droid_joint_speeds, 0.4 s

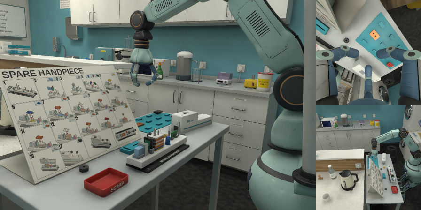R joints 1 24 82 0 66 75, 539 -7 181, 0 -1 -100, 25 -97 1, 40, tips 0 -30 133, 24 13 132, -23 14 132. Torso joints 278. Base. Camera -75 800 327, 53 -82 -22, -83 -55 4

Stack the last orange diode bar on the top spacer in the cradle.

[0.07, 0.29, -0.05, 0.00, -0.23, 0.54, 0.72, 0.000, 0.000, 0.000, 0.000, 0.000, 0.000, 0.000, 0.000, 0.000, 0.000, 0.000, 0.000, 0.000]
